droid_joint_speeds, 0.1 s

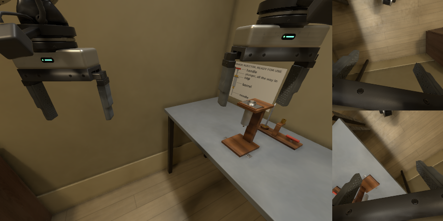R joints 147 40 -114 101 -46 98 -125, 363 -175 404, 0 0 -100, 0 100 0, 110. L joints 140 43 -108 105 -52 98 -121, 363 176 373, 0 0 -100, 0 100 0, 110. Torso joints 406. Base. Camera 131 -1 506, 88 -1 -48, -1 -100 0

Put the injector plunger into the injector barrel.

[0.00, 0.01, 0.00, 0.00, -0.01, 0.01, -0.01, 0.00, 0.00, -0.01, 0.00, -0.01, 0.00, 0.00, 0.00, 0.00, 0.000, 0.316, -0.007, -0.48]
